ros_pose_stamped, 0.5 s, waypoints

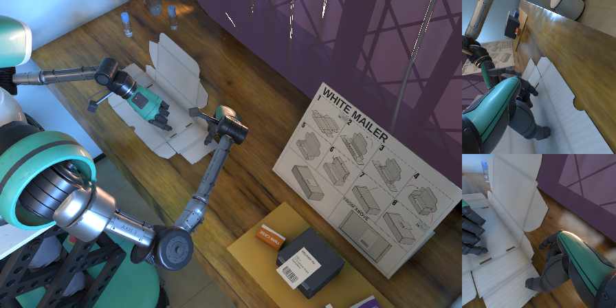R 531 -151 32, -18 36 -92, 87 49 2, 47, tips 15 4 125, 15 90 126, 6 44 74, -10 40 64, -22 39 57. L 454 -6 14, 44 -3 -90, 5 100 -1, 48, tips 10 -3 124, 12 -89 125, 6 -44 73, -9 -41 64, -21 -39 58. Base. Camera -26 -786 1185, 39 39 -84, 70 -71 0
right_pose: {position: {x: 0.5310, y: -0.1513, z: 0.0322}, orientation: {x: -0.492, y: -0.846, z: -0.110, w: 0.173}}
right_gripper: {position: 0.0473}
right_thumb: {thumb_x: 0.0146, thumb_y: 0.0043, thumb_z: 0.1245}
right_index: {index_x: 0.0154, index_y: 0.0896, index_z: 0.1257}
right_middle: {middle_x: 0.0064, middle_y: 0.0436, middle_z: 0.0743}
right_ring: {ring_x: -0.0095, ring_y: 0.0402, ring_z: 0.0637}
right_little: {little_x: -0.0215, little_y: 0.0392, little_z: 0.0573}
left_pose: {position: {x: 0.4540, y: -0.0063, z: 0.0143}, orientation: {x: 0.023, y: 0.974, z: -0.012, w: 0.227}}
left_gripper: {position: 0.0481}
left_thumb: {thumb_x: 0.0096, thumb_y: -0.0030, thumb_z: 0.1236}
left_index: {index_x: 0.0123, index_y: -0.0886, index_z: 0.1246}
left_middle: {middle_x: 0.0060, middle_y: -0.0437, middle_z: 0.0725}
left_ring: {ring_x: -0.0095, ring_y: -0.0408, ring_z: 0.0645}
left_little: {little_x: -0.0209, little_y: -0.0392, little_z: 0.0582}
base: {forward: 0.0000, left: 0.0000, turn_left: 0.000}

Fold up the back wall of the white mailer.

right_pose: {position: {x: 0.5332, y: -0.1512, z: 0.0300}, orientation: {x: -0.492, y: -0.846, z: -0.109, w: 0.174}}
right_gripper: {position: 0.0481}
right_thumb: {thumb_x: 0.0150, thumb_y: 0.0036, thumb_z: 0.1246}
right_index: {index_x: 0.0155, index_y: 0.0900, index_z: 0.1257}
right_middle: {middle_x: 0.0064, middle_y: 0.0442, middle_z: 0.0738}
right_ring: {ring_x: -0.0095, ring_y: 0.0402, ring_z: 0.0653}
right_little: {little_x: -0.0215, little_y: 0.0392, little_z: 0.0591}
left_pose: {position: {x: 0.4564, y: -0.0064, z: 0.0127}, orientation: {x: 0.023, y: 0.974, z: -0.012, w: 0.227}}
left_gripper: {position: 0.0472}
left_thumb: {thumb_x: 0.0154, thumb_y: -0.0044, thumb_z: 0.1245}
left_index: {index_x: 0.0149, index_y: -0.0892, index_z: 0.1258}
left_middle: {middle_x: 0.0061, middle_y: -0.0437, middle_z: 0.0726}
left_ring: {ring_x: -0.0096, ring_y: -0.0409, ring_z: 0.0637}
left_little: {little_x: -0.0214, little_y: -0.0389, little_z: 0.0575}
base: {forward: 0.0003, left: 0.0000, turn_left: 0.000}
